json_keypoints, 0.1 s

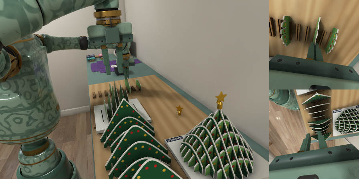R 404 -360 338, -1 1 -100, 100 3 -1, 24. L 552 261 108, 0 0 -100, 100 0 0, 2. Base. Camera 347 -852 472, 20 90 -38, 97 -25 -8
{"right": {"points": [405.0, -361.1, 458.0, 382.4, -360.9, 338.1, 426.1, -359.5, 337.8]}, "left": {"points": [552.1, 261.4, 227.8, 562.7, 261.0, 107.8, 540.6, 261.0, 107.8]}, "base": [0.0, 0.0, 0.000]}

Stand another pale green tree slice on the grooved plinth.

{"right": {"points": [404.9, -361.2, 458.0, 382.3, -361.0, 338.1, 426.0, -359.6, 337.9]}, "left": {"points": [551.0, 255.7, 246.3, 560.8, 255.4, 126.3, 540.4, 255.3, 126.3]}, "base": [-0.1, 0.1, 0.000]}
